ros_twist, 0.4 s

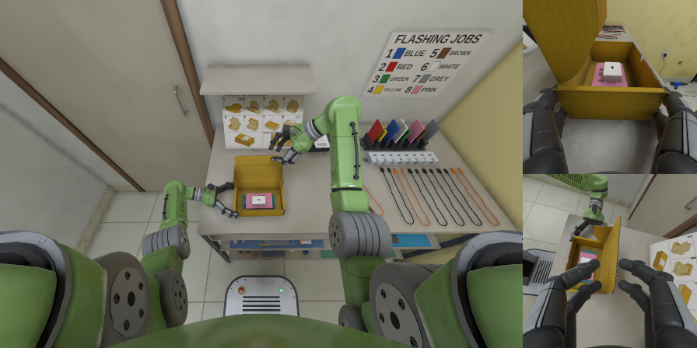R 534 -55 287, 9 62 -78, 96 14 23, 26, tips 19 -21 147, 18 21 147, -18 20 146, -18 -21 146. L 474 114 37, 2 -94 -34, -100 -3 0, 126, tips 18 75 145, 18 -73 146, -18 -72 147, -18 74 146. Base. Head 0 56. Camera 105 0 795, 56 0 -83, 0 -100 0

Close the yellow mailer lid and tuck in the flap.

right_twist: {linear: {x: 0.007, y: 0.049, z: 0.007}, angular: {x: 0.01, y: -0.02, z: -0.24}}
right_gripper: {position: 0.026}
right_thumb: {thumb_x: 0.000, thumb_y: 0.000, thumb_z: 0.000}
right_index: {index_x: 0.000, index_y: 0.000, index_z: 0.000}
right_middle: {middle_x: 0.000, middle_y: 0.000, middle_z: 0.000}
right_ring: {ring_x: 0.000, ring_y: 0.000, ring_z: 0.000}
left_twist: {linear: {x: -0.001, y: 0.002, z: 0.000}, angular: {x: 0.00, y: 0.00, z: 0.00}}
left_gripper: {position: 0.118}
left_thumb: {thumb_x: 0.000, thumb_y: 0.000, thumb_z: 0.000}
left_index: {index_x: 0.000, index_y: 0.000, index_z: 0.000}
left_middle: {middle_x: 0.000, middle_y: 0.000, middle_z: 0.000}
left_ring: {ring_x: 0.000, ring_y: 0.000, ring_z: 0.000}
cmd_vel: {linear: {x: 0.000, y: 0.000}, angular: {z: 0.000}}
head: {pan: 0.00, tilt: 0.00}
